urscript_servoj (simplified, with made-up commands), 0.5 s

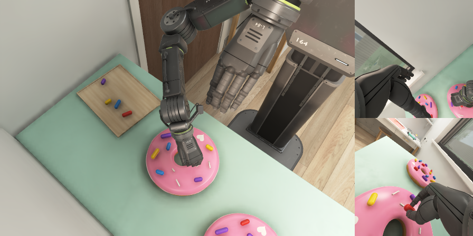R joints 48 43 -62 92 78 -56 -30, 521 -132 892, 0 -1 -100, 39 92 -1, 2, tips 13 28 104, 14 49 105, 6 38 53, -9 34 48, -18 34 43. L joints 147 -4 -120 73 120 -69 65, 515 -89 1325, 0 0 -100, -100 0 0, 81, tips 13 10 103, 18 -89 104, 3 -90 105, -11 -90 102, -24 -88 86. Torso joints 785. Base. Camera 783 14 1683, -38 -31 -87, -63 77 1
right: servoj([0.8413, 0.7477, -1.0799, 1.6110, 1.3548, -0.9687, -0.5252])
right: rq_move(247)
right: set_thumb([0.013, 0.028, 0.104])
right: set_index([0.014, 0.049, 0.105])
right: set_middle([0.006, 0.038, 0.053])
right: set_ring([-0.009, 0.034, 0.048])
right: set_little([-0.018, 0.034, 0.043])
left: servoj([2.5636, -0.0648, -2.0892, 1.2664, 2.0968, -1.2022, 1.1382])
left: rq_move(0)
left: set_thumb([0.013, 0.010, 0.103])
left: set_index([0.018, -0.089, 0.104])
left: set_middle([0.003, -0.090, 0.105])
left: set_ring([-0.011, -0.090, 0.102])
left: set_little([-0.024, -0.088, 0.086])
set_torso([0.785])
set_base([0.000, 0.000, 0.0000])

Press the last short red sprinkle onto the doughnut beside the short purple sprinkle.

right: servoj([0.8479, 0.6935, -1.0933, 1.5710, 1.3828, -0.9846, -0.6154])
right: rq_move(255)
right: set_thumb([0.015, 0.039, 0.101])
right: set_index([0.015, 0.038, 0.101])
right: set_ring([-0.009, 0.035, 0.047])
right: set_little([-0.018, 0.035, 0.042])
